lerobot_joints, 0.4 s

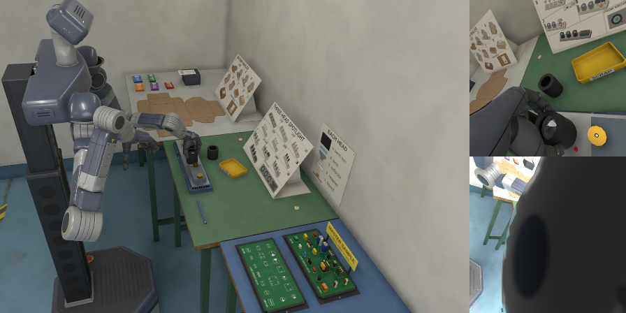R joints 98 64 -31 141 126 -108 0, 211 -232 367, 0 0 -100, 68 73 1, 96, tips 15 -12 123, 21 106 124, 4 106 125, -13 107 122, -28 104 102. L joints 32 28 -72 97 -10 -96 73, 482 141 95, 0 0 -100, -82 -58 0, 50, tips 16 -14 124, 24 -78 125, 6 -79 125, -10 -43 56, -22 -42 51. Torso joints 658. Base. Camera 161 -1283 1106, 29 77 -57, 95 -31 7
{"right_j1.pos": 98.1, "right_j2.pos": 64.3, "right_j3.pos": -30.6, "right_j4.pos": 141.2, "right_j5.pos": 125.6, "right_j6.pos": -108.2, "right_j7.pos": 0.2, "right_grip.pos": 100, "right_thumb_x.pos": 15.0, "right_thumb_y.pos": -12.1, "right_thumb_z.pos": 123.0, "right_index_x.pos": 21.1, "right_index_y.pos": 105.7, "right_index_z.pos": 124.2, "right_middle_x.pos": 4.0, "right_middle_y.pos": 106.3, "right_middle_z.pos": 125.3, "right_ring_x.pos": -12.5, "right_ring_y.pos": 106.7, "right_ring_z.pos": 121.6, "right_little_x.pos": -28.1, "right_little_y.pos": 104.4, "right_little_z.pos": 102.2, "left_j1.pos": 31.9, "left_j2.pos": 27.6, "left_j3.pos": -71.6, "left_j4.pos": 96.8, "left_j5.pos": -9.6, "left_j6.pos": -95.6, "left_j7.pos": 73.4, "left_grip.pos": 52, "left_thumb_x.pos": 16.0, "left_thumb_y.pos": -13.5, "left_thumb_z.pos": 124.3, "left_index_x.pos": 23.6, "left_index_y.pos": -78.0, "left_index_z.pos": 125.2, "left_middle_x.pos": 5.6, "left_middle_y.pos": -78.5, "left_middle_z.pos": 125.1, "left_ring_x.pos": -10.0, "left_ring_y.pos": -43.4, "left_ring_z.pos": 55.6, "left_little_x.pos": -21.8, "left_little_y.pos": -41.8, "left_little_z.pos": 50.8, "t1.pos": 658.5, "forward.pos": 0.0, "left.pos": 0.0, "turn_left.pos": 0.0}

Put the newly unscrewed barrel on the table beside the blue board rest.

{"right_j1.pos": 98.0, "right_j2.pos": 64.3, "right_j3.pos": -30.6, "right_j4.pos": 141.2, "right_j5.pos": 125.6, "right_j6.pos": -108.2, "right_j7.pos": 0.2, "right_grip.pos": 100, "right_thumb_x.pos": 14.9, "right_thumb_y.pos": -12.0, "right_thumb_z.pos": 123.1, "right_index_x.pos": 21.1, "right_index_y.pos": 105.6, "right_index_z.pos": 124.3, "right_middle_x.pos": 3.9, "right_middle_y.pos": 106.3, "right_middle_z.pos": 125.3, "right_ring_x.pos": -12.6, "right_ring_y.pos": 106.7, "right_ring_z.pos": 121.6, "right_little_x.pos": -28.2, "right_little_y.pos": 104.3, "right_little_z.pos": 102.2, "left_j1.pos": 28.2, "left_j2.pos": 32.0, "left_j3.pos": -66.9, "left_j4.pos": 100.7, "left_j5.pos": -5.9, "left_j6.pos": -102.7, "left_j7.pos": 71.5, "left_grip.pos": 36, "left_thumb_x.pos": 16.1, "left_thumb_y.pos": -26.2, "left_thumb_z.pos": 122.6, "left_index_x.pos": 22.6, "left_index_y.pos": -71.6, "left_index_z.pos": 124.4, "left_middle_x.pos": 6.0, "left_middle_y.pos": -71.9, "left_middle_z.pos": 123.5, "left_ring_x.pos": -10.0, "left_ring_y.pos": -43.0, "left_ring_z.pos": 55.6, "left_little_x.pos": -21.4, "left_little_y.pos": -41.7, "left_little_z.pos": 51.1, "t1.pos": 658.5, "forward.pos": 0.1, "left.pos": 0.0, "turn_left.pos": 0.0}
